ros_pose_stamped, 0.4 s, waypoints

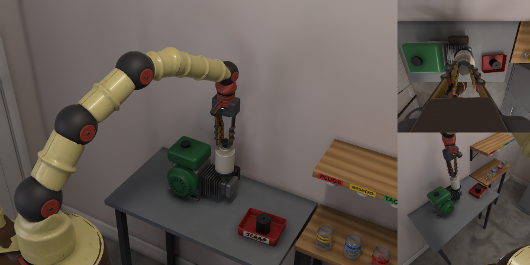R 782 -8 298, 0 0 -100, 28 -96 0, 28. Camera -454 -1113 1483, 58 58 -57, 70 -71 -1
pose: {position: {x: 0.7823, y: -0.0082, z: 0.2981}, orientation: {x: 0.990, y: 0.140, z: 0.001, w: 0.002}}
gripper: {position: 0.0285}

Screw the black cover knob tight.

pose: {position: {x: 0.7824, y: -0.0083, z: 0.2982}, orientation: {x: 0.943, y: -0.331, z: -0.003, w: 0.001}}
gripper: {position: 0.0195}
